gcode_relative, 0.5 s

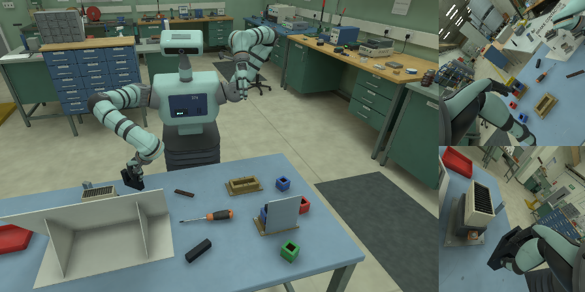R 501 -224 118, -1 -1 -100, -66 -75 1, 18, tips 12 25 104, 19 55 105, 3 57 106. L 348 209 381, 0 0 -100, -100 0 0, 81, tips 13 10 103, 18 -89 104, 3 -90 105. Base. Camera 1324 -6 778, -83 11 -55, 14 99 -1

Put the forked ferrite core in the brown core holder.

T1 G91 G1 X-11.1 Y3.7 Z13.8 A-1.3 B0.9 C9.0 S3.3
T2 G91 G1 X0.4 Y0.3 Z-0.2
